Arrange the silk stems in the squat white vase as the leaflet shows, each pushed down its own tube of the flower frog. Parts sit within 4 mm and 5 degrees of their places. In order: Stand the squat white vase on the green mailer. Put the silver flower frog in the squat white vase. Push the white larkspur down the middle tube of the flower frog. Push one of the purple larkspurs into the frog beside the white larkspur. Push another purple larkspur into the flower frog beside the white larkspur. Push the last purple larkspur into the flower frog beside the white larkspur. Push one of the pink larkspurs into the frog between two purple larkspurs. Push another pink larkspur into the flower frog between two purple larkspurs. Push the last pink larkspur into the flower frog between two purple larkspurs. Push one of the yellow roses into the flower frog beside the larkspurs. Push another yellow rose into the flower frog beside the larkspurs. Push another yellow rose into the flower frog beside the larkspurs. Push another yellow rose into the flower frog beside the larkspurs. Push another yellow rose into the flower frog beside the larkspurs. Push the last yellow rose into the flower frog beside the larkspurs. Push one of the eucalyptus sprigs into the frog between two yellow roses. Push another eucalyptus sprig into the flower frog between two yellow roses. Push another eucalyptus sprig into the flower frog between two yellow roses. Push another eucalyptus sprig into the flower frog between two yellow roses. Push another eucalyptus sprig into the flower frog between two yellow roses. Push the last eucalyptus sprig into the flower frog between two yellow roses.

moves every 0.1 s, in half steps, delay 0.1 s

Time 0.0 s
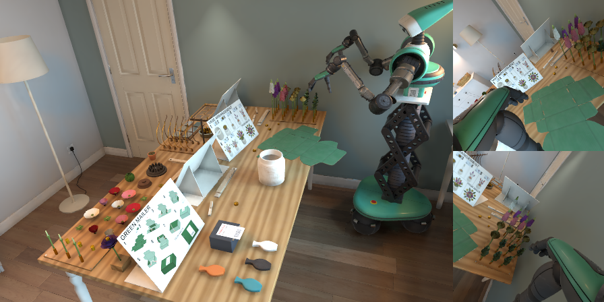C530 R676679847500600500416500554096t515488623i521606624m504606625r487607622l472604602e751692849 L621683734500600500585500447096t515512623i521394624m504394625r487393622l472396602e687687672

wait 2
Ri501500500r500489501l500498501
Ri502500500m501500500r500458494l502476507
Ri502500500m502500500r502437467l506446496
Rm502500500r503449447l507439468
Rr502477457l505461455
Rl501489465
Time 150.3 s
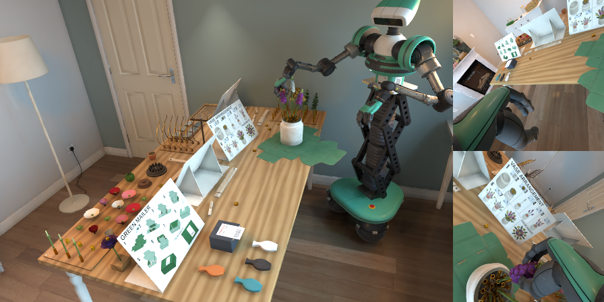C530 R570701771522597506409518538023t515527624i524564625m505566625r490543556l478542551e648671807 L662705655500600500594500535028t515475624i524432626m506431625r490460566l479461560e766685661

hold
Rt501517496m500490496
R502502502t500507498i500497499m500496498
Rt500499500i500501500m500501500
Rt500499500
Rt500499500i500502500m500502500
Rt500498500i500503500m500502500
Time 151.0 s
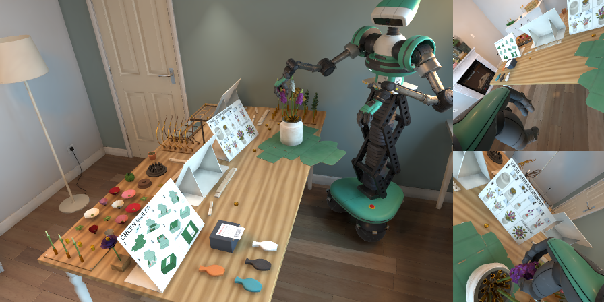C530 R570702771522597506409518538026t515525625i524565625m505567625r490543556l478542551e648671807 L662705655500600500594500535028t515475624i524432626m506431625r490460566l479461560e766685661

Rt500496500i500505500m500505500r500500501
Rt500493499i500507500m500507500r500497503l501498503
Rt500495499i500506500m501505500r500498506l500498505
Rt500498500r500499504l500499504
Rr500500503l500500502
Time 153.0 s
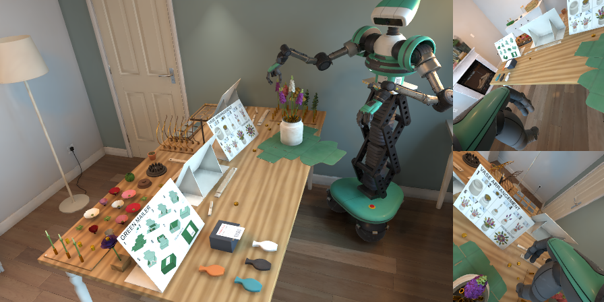C530 R560684793518598502413515547048t515516624i524578625m506579625r490540566l479539559e643663815 L662705655500600500594500535028t515475624i524432626m506431625r490460566l479461560e766685661

R494530603498510504500
R498528602498512504500
R500528604500512504500e521518563
R504526606500512504500e523514562
R510524606500514504500e524514558
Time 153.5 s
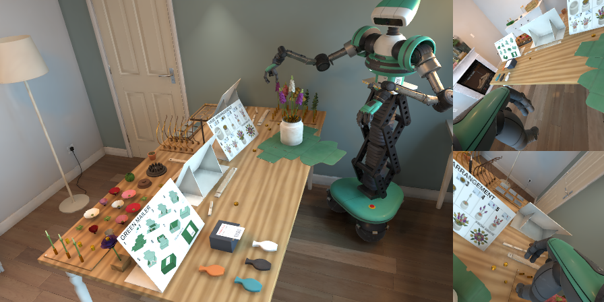C530 R559692821514599500418512555048t515516624i524578625m506579625r490540566l479539559e648670831 L662706655500600500594500535028t515475624i524432626m506431625r490460566l479461560e766685661

R514520603500514504500
R518522603502514502500
R522518605502514502500
R524516605502514502500
R528514602502514504500
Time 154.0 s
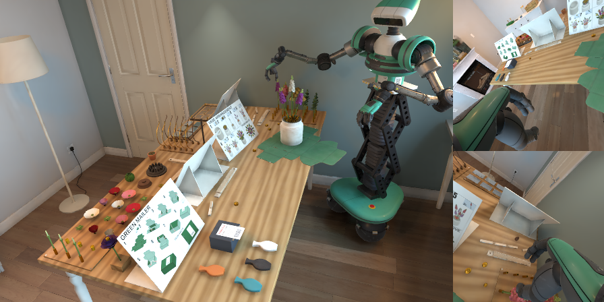C530 R564698853511599499426509567048t515516624i524578625m506579625r490540566l479539559e657673849 L662705655500600500594500535028t515475624i524432626m506431625r490460566l479461560e766684661

R530514600502514504500
R521508571502510502500
R508502529
hold
hold
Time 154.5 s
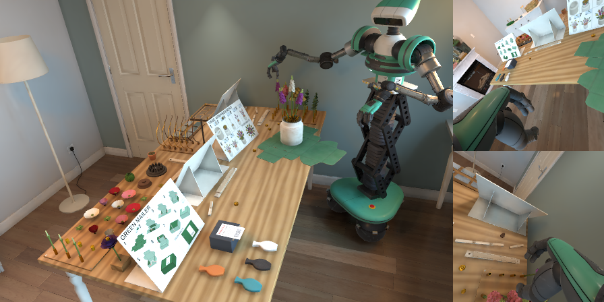C530 R568699868509600499431507572048t515516624i524578625m506579625r490540566l479539559e662674856 L662705656500600500594500535028t515475624i524432626m506431625r490460566l479461560e766684661

R500500498
hold
hold
R502500502
hold
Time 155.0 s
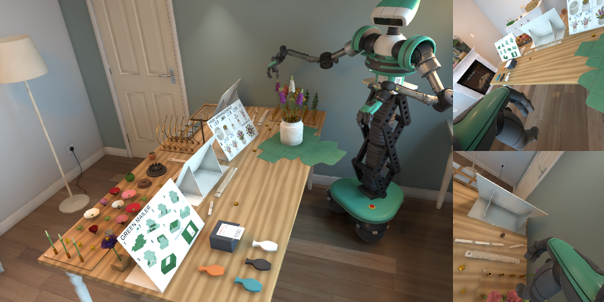C530 R568700868509600499431507572048t515516624i524578625m506579625r490540566l479539559e662674856 L662705655500600500594500535028t515475624i524432626m506431625r490460566l479461560e766684661

hold
R513506543500506502500
R528512586502512504500
R536512606502514506500
R536512604502512506500
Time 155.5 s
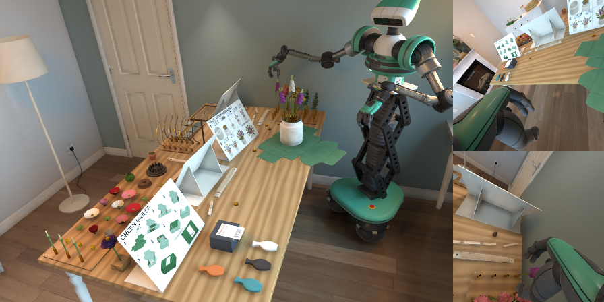C530 R571701879507600500435505575048t515516624i524578625m506579625r490540566l479539559e665674860 L662706655500600500594500535028t515475624i524432626m506431625r490460566l479461560e766684661

R536516604502512506500
R536518600502514506500
R533522592502514506500
R530526580502514506500
R522530558502512504500
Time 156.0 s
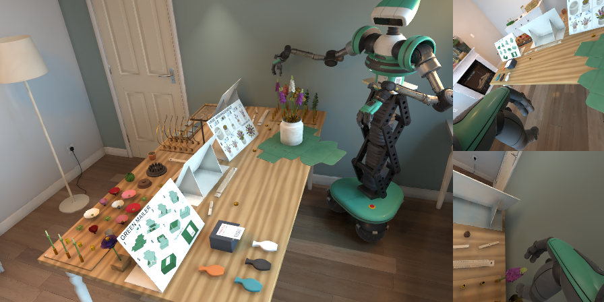C530 R580706906502600500444501583048t515516624i524578625m506579625r490540566l479539559e675674868 L662705655500600500594500535028t515475624i524432626m506431625r490460566l479461560e766684661

R513528533500510502500e511500507
R505516512e506498506
Re502500502
R500498498
hold
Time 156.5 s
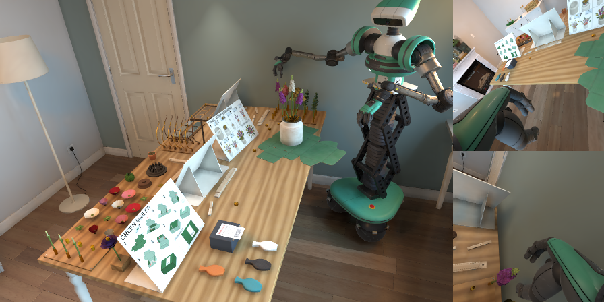C530 R582710912500600500448500586048t515516624i524578625m506579625r490540566l479539559e677675870 L662705655500600500594500535028t515475624i524432626m506431625r490460566l479461560e766685661

R500500500
hold
R498508500
R498524500502500502500
R496542498
R496556498
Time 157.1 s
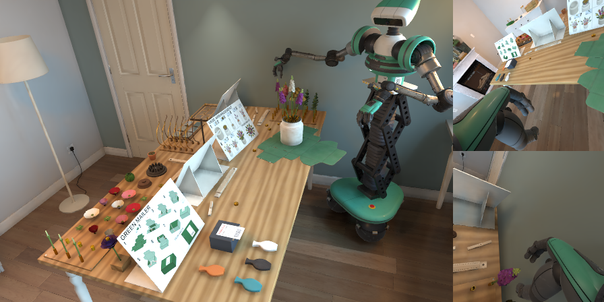C530 R582714912499600501448499586048t515516624i524578625m506579625r490540566l479539559e677676869 L662705655500600500594500535028t515475624i524432626m506431625r490460566l479461560e766685661

R498560500
R500564500
R500556500t500506500i500495500m500495500
R500544500
R500528500t500506500
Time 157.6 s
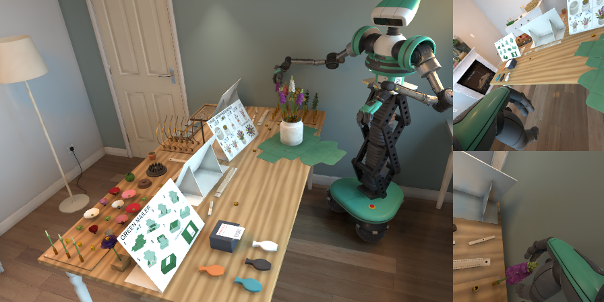C530 R581730913499600501448499586043t515518624i524576625m506576625r490540566l479539559e676679865 L662705655500600500594500535028t515475624i524432626m506431625r490460566l479461560e766685661

Rt500504500i500496500m500495500
Rt500504500i500496500
Rt500504500i500496500m500496500
R500500500t500504500i500496500m500496500
Rt500504500i500496500m500496500
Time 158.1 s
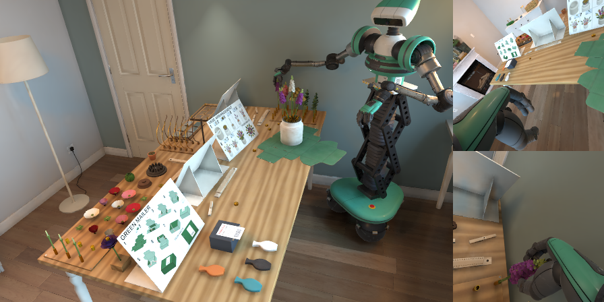C530 R581732913499600501448498586031t515524625i524570625m506570625r490540566l479539559e676680865 L662705655500600500594500535028t515475624i524432626m506431625r490460566l479461560e766685661

Rt500505500i500496500m500496500
Rt500500499i500501500m500495500
Rt500502499i499500500m500499500
Rt501510497i499496499m500497498r500500499l500500499
Rt501519495i499492498m500494497r500500497l500500497
Rt501517496l501500497
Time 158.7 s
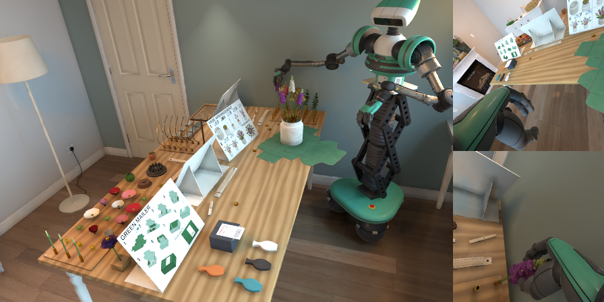C530 R581732913499600501448498586026t515526624i523568625m506566625r490540566l479539559e676680865 L662705655500600500594500535028t515475624i524432626m506431625r490460566l479461560e766685661

Rt501515496r500500497
R500490500r500500497l501501498
R500476500t502515496l500500498
R500458500t502516496m499493498r500500497l500500498
R500446500i499492498r500500497l500500498
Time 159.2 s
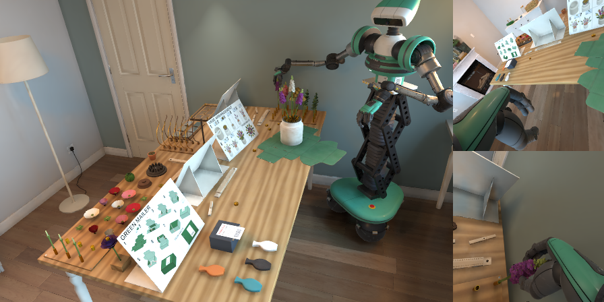C530 R581729913499600501448498586024t515528624i524568625m507566625r491540561l479540555e677679866 L662705655500600500594500535028t515475624i524432626m506431625r490460566l479461560e766685661

R502446500l500501498
R502458500t502516495i499491498m500492497r499501498l500501498
R500472502t502517495l500501498
hold
Rt502518495r500501499l500501499
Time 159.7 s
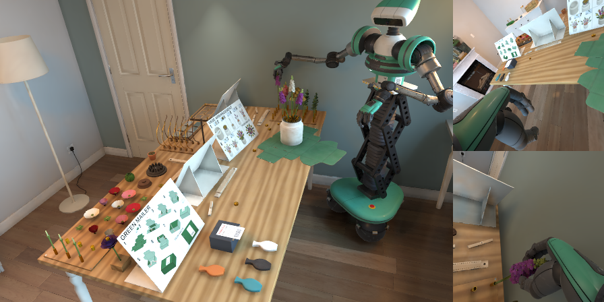C530 R581719912499600502448498586023t515529624i524568625m506566625r490540558l479541552e677677868 L662705655500600500594500535028t515475624i524432626m506431625r490460566l479461560e766685661

R500500500i498490498
Rr500502499
Rt502519494i498490497m500491496
Ri498489497
R500498498
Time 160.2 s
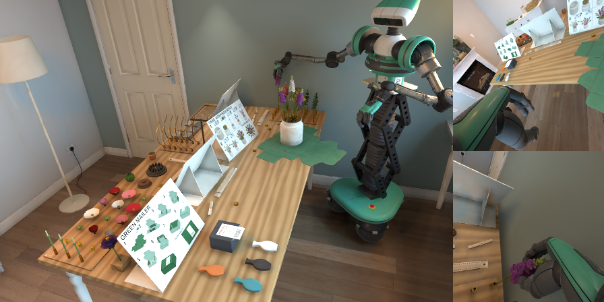C530 R581718913499600501448498586023t515529624i524568625m506566625r490542556l478542551e677677868 L662705655500600500594500535028t515475624i524432626m506431625r490460566l479461560e766685661

Rt502520494
hold
hold
R497482492498496502500
R494464478496492502500
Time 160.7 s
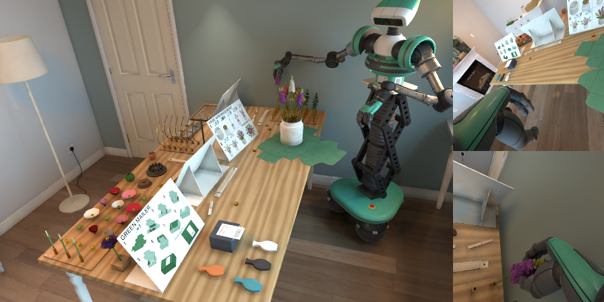C530 R581718912499600501448498585023t515529624i524568625m506566625r490542556l478542551e677677868 L662705655500600500594500535028t515475624i524432626m506431625r490460566l479461560e766685661

R486454453496488504500
R479450427496486506500
R477454409496484506500
R476460399496484506500e497508490
R478464397494484506500e495508488
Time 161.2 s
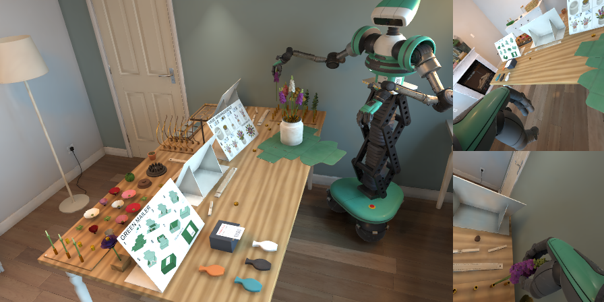C530 R576705891494600498437498577023t515529624i524568625m506566625r490542556l478542551e678679867 L662705655500600500594500535028t515475624i524432626m506431625r490460566l479461560e766685661

R480466397494484506500e491510485
R486468395494484506500e491512483
R492468392494484506500e491512483
R498468394494482506500e493510482
R504468395494482504500e493510482
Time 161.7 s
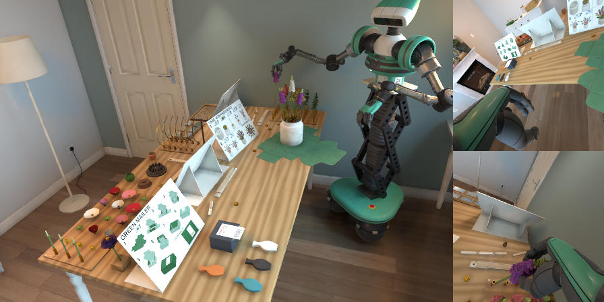C530 R573697862489599492426497567023t515529624i524568625m506566625r490542556l478542551e676682862 L662705655500600500594500535028t515475624i524432626m506431625r490460566l479461560e766685661

R510468395494482504500
R516470396494482504500
R524472396494482502500
R528472398496482502500
R530472397496482502500
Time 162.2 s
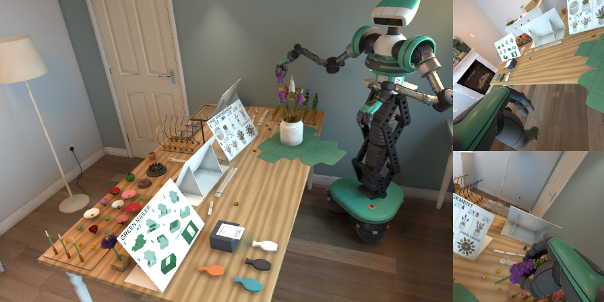C530 R578690836487598486417497555023t515529624i524568625m506566625r490542556l478542551e674685858 L662705655500600500594500535028t515475624i524432626m506431625r490460566l479461560e766684661

R532474397496484502500
R536476397496484502500e486506477
R537478399496484500500
R537486403496484500500
R533492409496484502500
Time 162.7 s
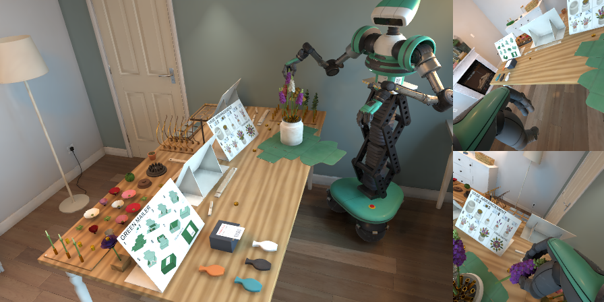C530 R589683805488597481409496541023t515529624i524568625m506566625r490542556l478542551e670687850 L662705655500600500594500535028t515475624i524432626m506431625r490460566l479461560e766684661

R526504424496486502500
R520514442496488502500
R511522465498490500500
R503526482498494500500
R497524492
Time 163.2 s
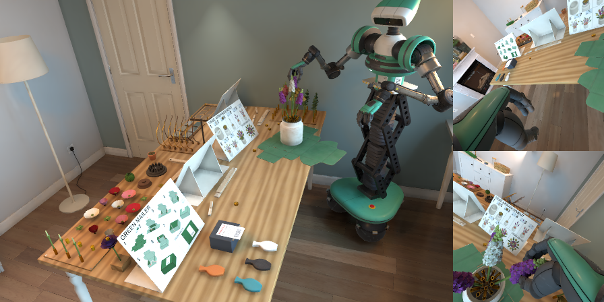C530 R594687792488597478405496532023t515529624i524568625m506566625r490542556l478542551e671690845 L662705655500600500594500535028t515475624i524432626m506431625r490460566l479461560e766684661

R498520496
hold
R500502500
hold
hold
R500502500
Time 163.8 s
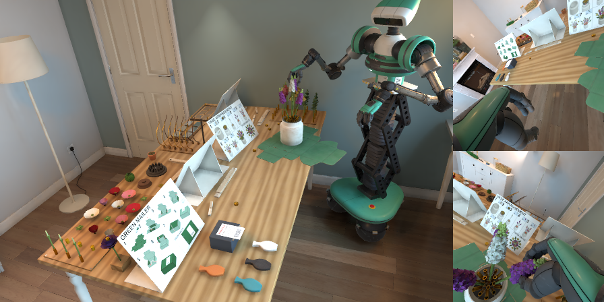C530 R594690791488597477405496531023t515529624i524568625m506566625r490542556l478542551e673692845 L662705655500600500594500535028t515475624i524432626m506431625r490460566l479461560e766684661

R498506498
R498508496
R498508494
R498508496
R498508498
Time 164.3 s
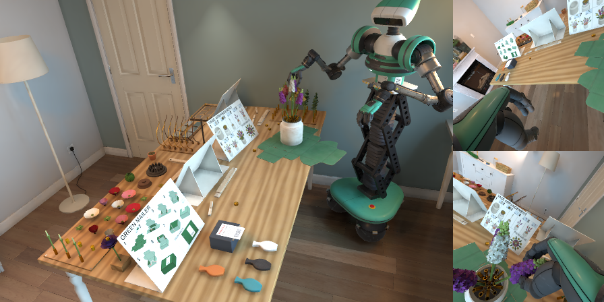C530 R593692790488597477405496531023t515529624i524568625m506566625r490542556l478542551e673692845 L662705655500600500594500535028t515475624i524432626m506431625r490460566l479461560e766684661

R500510498
R500508498
R500508498
R500508498
R500508498
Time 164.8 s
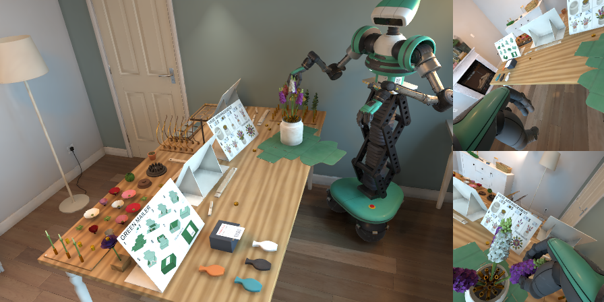C530 R593694789488597477405496531023t515529624i524568625m506566625r490542556l478542551e674693845 L662705655500600500594500535028t515475624i524432626m506431625r490460566l479461560e766684661

R500508498
R500510498
R498510498
R498510498
R500510498
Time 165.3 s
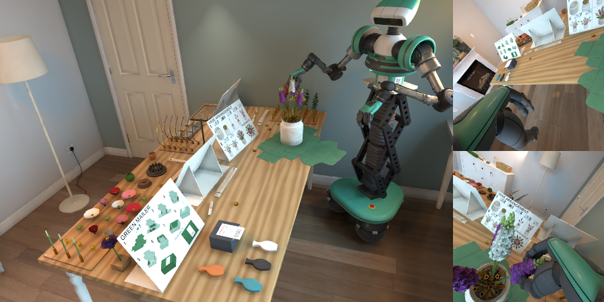C530 R593697789488597477405496531023t515529624i524568625m506566625r490542556l478542551e675693845 L662705655500600500594500535028t515475624i524432626m506431625r490460566l479461560e766684661

R500510498
R500510498
R500510498
R498510498
R498510498
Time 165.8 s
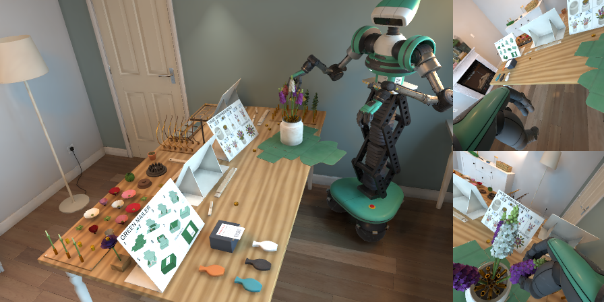C530 R592700788488597477405496531023t515529624i524568625m506566625r490542556l478542551e676694845 L662705655500600500594500535028t515475624i524432626m506431625r490460566l479461560e766684661

R500510498
R500506498t502519494i498488496
R500502498
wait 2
R498504500t501515496i499492498m500494498
Rt500505499i500497499m500498499
Rt500499500i500501500m500501500
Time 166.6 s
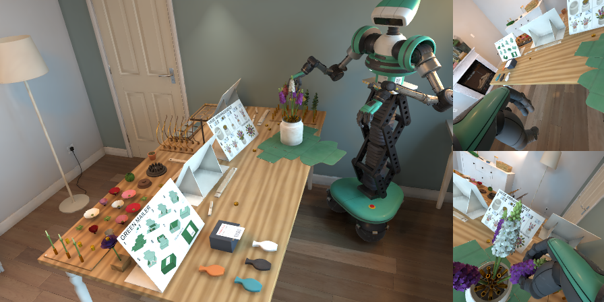C530 R592702788488597477405496531024t515528624i524568625m506566625r490542556l478542551e676694845 L662705655500600500594500535028t515475624i524432626m506431625r490460566l479461560e766684661

Rt500499500i500501500m500501500
Rt500498500i500502500m500502500
Rt500498500i500502500m500502500
Rt500493500i500506500m500506500r500499501l500499501
Rm500506500r500499504l500500503
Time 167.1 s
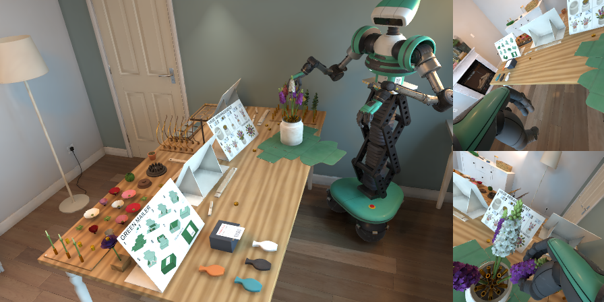C530 R592702788488597477405496531032t515524624i524572625m506570625r490542556l478542551e676694844 L662705655500600500594500535028t515475624i524432626m506431625r490460566l479461560e766684661

Ri500503500l500499504
Rr500499507l501497504
R502488502l501498505e494494506
R504470506r500499505
R505446512r500500502l500500502
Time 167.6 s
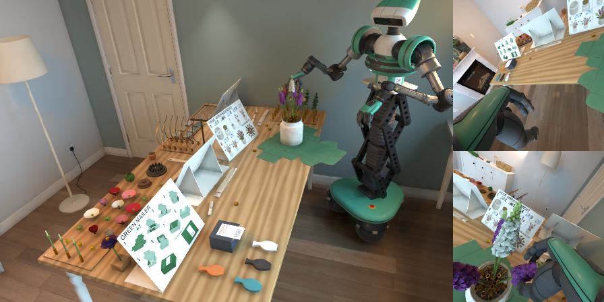C530 R593699788488597477405496531040t515519624i524575625m506574625r490540565l479539558e675693845 L662705655500600500594500535028t515475624i524432626m506431625r490460566l479461560e766684661

R507422519r500500501l500500501
R510412521l500500501
R508418521502498500500
R503432536504490500500t500496500i500504500m500504500
R497448564506482500500
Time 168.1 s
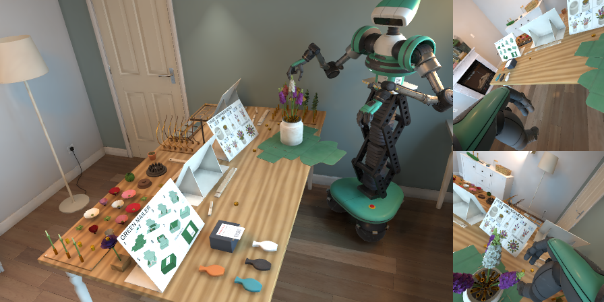C530 R594680794488597478405495530041t515519624i524575625m506574625r490540566l478539559e669689845 L662705655500600500594500535028t515475624i524432626m506431625r490460566l479461560e766684661

R491464589508476499500
R486480603508474499500
R484496609510476499500
R482510608514478499500
R482526604516480499500
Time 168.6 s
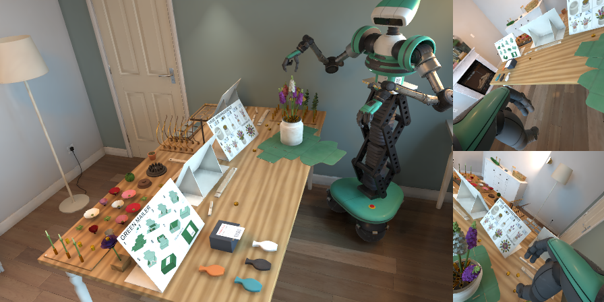C530 R590675822493599486400494506048t515515624i524579625m506578625r490540566l478539559e674683860 L662705655500600500594500535028t515475624i524432626m506431625r490460566l479461560e766684661

R481540598516480501500
R481550594514482499500
R483558592512482497500
R486568585510482497500
R488576579508482495500
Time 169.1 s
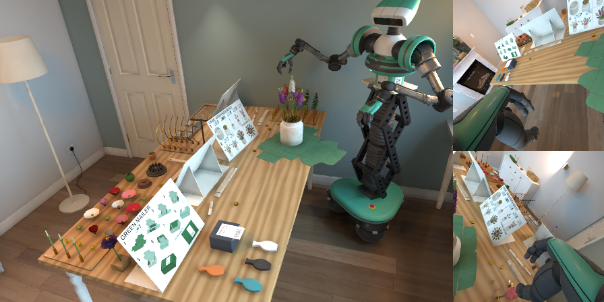C530 R585687846497600496401496489048t515515624i524579625m506578625r490540566l478539559e681682866 L662705655500600500594500535028t515475624i524432626m506431625r490460566l479461560e766684661

R489582565506484496500
R491586547506488498500
R496578528504490498500
R499560514504494498500
R500534504502498500500
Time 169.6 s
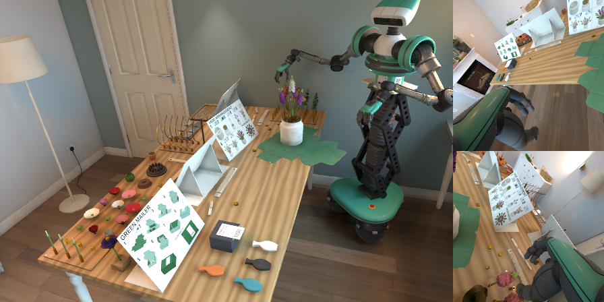C530 R583708860501600500403501476048t515515624i524579625m506578625r490540566l478539559e685684866 L662705655500600500594500535028t515475624i524432626m506431625r490460566l479461560e766684661

R500514500
hold
hold
hold
R500516498
R500534498
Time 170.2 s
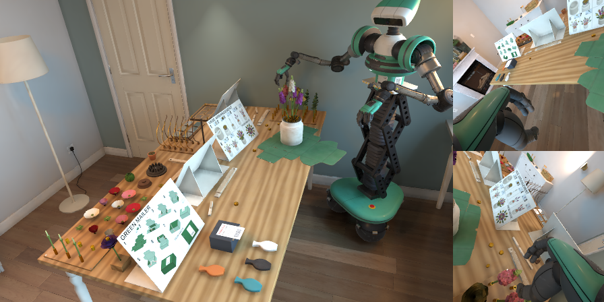C530 R583711860500600501403500476048t515515624i524579625m506578625r490540566l478539559e686686865 L662705655500600500594500535028t515475624i524432626m506431625r490460566l479461560e766684661

R500550498
R500558498
R500564498
R500562500t500504500i500497500m500498500
R502550500t500506500i500495500m500496500
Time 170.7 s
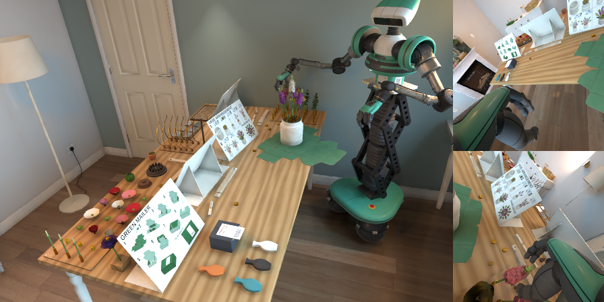C530 R583725859501600501403501476048t515515624i524579625m506578625r490540566l478539559e688689863 L662705655500600500594500535028t515475624i524432626m506431625r490460566l479461560e766684661

R502536500
R500518500t500505500i500496500m500496500
Rt500504500i500496500m500496500
Rt500504500i500496500m500496500
Rt500504500i500496500m500496500
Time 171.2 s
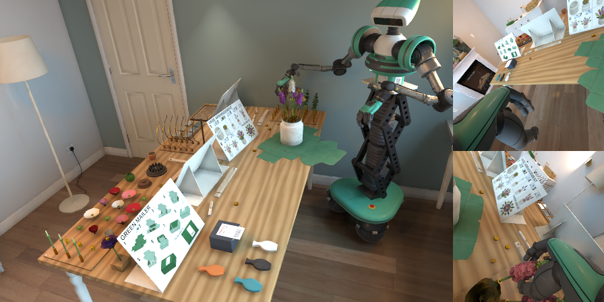C530 R583733860500600501403501476035t515523624i524572625m506572625r490540566l478539559e689690861 L662705655500600500594500535028t515475624i524432626m506431625r490460566l479461560e766684661

Rt500504500i500496500m500496500
Rt500504500i500496500m500496500
Rt500504500i500496500m500496500
Rt500499500i500496500m500501500
Rt500504499i499499500m500499500
